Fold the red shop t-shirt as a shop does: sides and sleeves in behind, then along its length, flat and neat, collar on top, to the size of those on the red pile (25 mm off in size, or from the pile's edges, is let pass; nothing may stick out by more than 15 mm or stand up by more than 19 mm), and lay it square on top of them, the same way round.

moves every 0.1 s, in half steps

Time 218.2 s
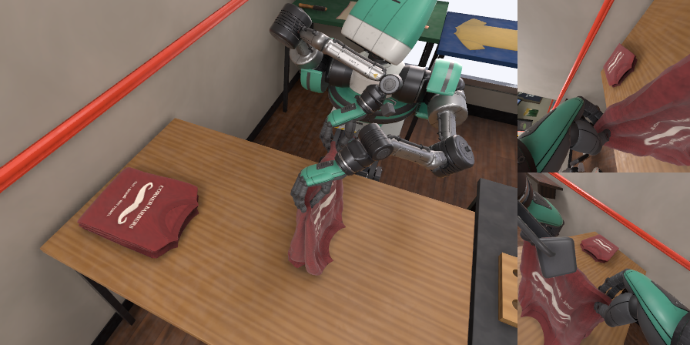C548 R555665424491598481401494515004t521540623i527560626m504559626r487554622l472555609e526605487 L532665374483592465597508475003t516457622i521439625m504439625r488443622l472442609e631662408

R467522512498496501500t499532483i492479491 L470522513497498502500
R466520513499496503500m501489495 L467520512
R463520513 L464520514498496504500
R463520513497498502500i501477491 L463520513e483500507
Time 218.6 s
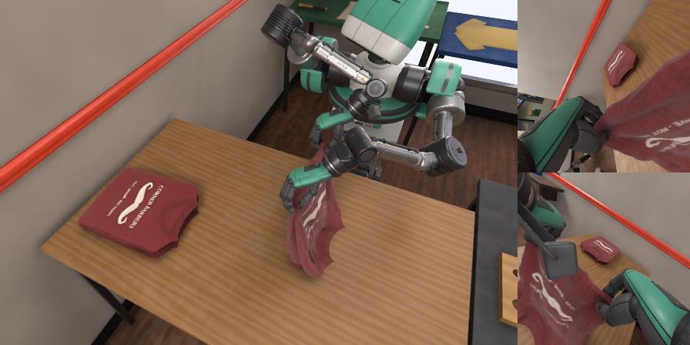C548 R548669427490598480401493512003t517541623i517561626m504559626r487552622l472554609e520606490 L525670376483591463597509477003t516457622i521439625m504439625r488443622l472442609e627664410

R461522514497496502500 L463522513497496502500
R461520514497496502500 L464520512
R461522514e474504522 L464522514497498502500
R463524513498498501500 L463524513498496504500
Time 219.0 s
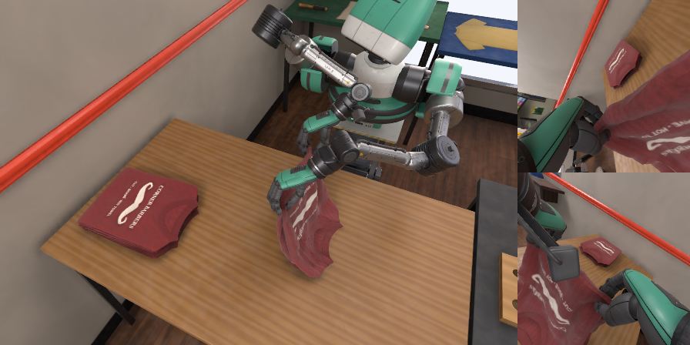C548 R540674429490597478401492510004t520541623i525560626m505559626r487553622l472554609e514608495 L517674379482590461597510478003t516457622i521439625m504439625r488443622l472442609e623664412

R464524512497496502500 L466524513
R464526512497496502500 L467526512499498503500
R464524512 L466524510497498502500
R467524512499498503500 L468526509497496502500
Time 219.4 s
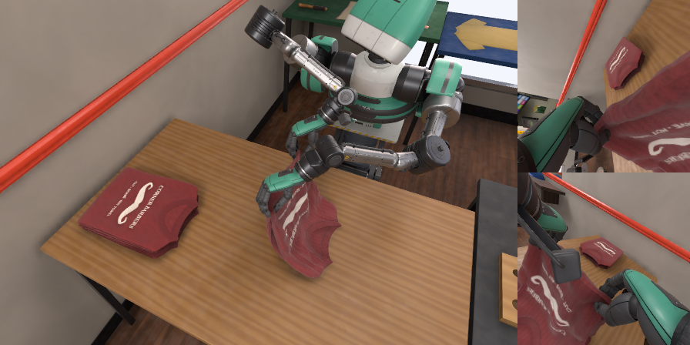C548 R532680431489596476401491508004t521541623i525560626m505559626r487553622l472554609e508610499 L510680381482590460597511480003t516457622i521439625m504439625r488443622l472442609e618666414

R469524511498496504500 L471524510497496502500
R471524510 L473522510
R471522510498498501500 L473520510498498504500
R472522509498498501500 L475520509e486498507
